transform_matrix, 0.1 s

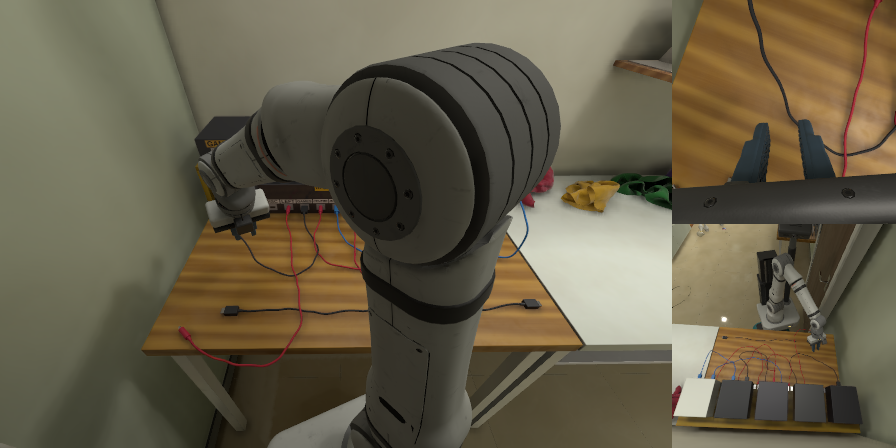R 517 144 926, 38 3 -93, 8 -100 0, 25. Base. Head -21 41. Camera 2 119 1359, 70 -27 -66, -36 -93 0
matrix: 0.922 0.084 0.378 0.517 0.080 -0.996 0.028 0.144 0.379 0.004 -0.925 0.926; gripper: 0.025
base: 0.000 0.000 0.000
head: -0.371 0.715

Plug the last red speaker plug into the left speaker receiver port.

matrix: 0.908 0.206 0.365 0.483 0.191 -0.979 0.077 0.184 0.373 0.000 -0.928 0.907
